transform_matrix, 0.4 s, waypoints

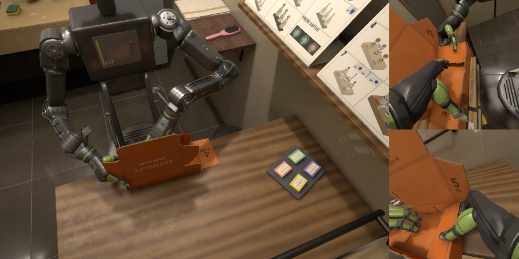R 490 -96 893, 16 84 -52, 99 -15 5, 69, tips 20 -10 123, 15 105 124, 6 43 74, -10 40 66, -21 39 60. L 406 58 908, -11 2 -99, -49 87 7, 96, tips 15 27 114, 21 -120 115, 4 -121 116, -13 -120 113, -28 -115 95. Base. Camera 963 -26 1734, -55 23 -81, 35 93 3
right matrix: 0.033 0.987 0.159 0.490 0.519 -0.153 0.841 -0.096 0.854 0.054 -0.517 0.893; gripper: 0.069; thumb: 0.020 -0.010 0.123; index: 0.015 0.105 0.124; middle: 0.006 0.043 0.074; ring: -0.010 0.040 0.066; little: -0.021 0.039 0.060
left matrix: -0.863 -0.493 -0.110 0.406 -0.497 0.868 0.017 0.058 0.087 0.069 -0.994 0.908; gripper: 0.096; thumb: 0.015 0.027 0.114; index: 0.021 -0.120 0.115; middle: 0.004 -0.121 0.116; ring: -0.013 -0.120 0.113; little: -0.028 -0.115 0.095
base: 0.000 0.000 0.000

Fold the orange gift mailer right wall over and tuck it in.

right matrix: 0.024 0.986 0.164 0.490 0.530 -0.152 0.834 -0.096 0.847 0.067 -0.527 0.888; gripper: 0.054; thumb: 0.005 -0.006 0.123; index: 0.016 0.105 0.124; middle: 0.007 0.043 0.075; ring: -0.010 0.040 0.067
left matrix: -0.892 -0.451 -0.003 0.424 -0.445 0.881 -0.160 0.056 0.075 -0.141 -0.987 0.930; thumb: 0.015 0.014 0.122; index: 0.021 -0.109 0.122; middle: 0.004 -0.108 0.124; ring: -0.013 -0.112 0.119; little: -0.028 -0.108 0.100
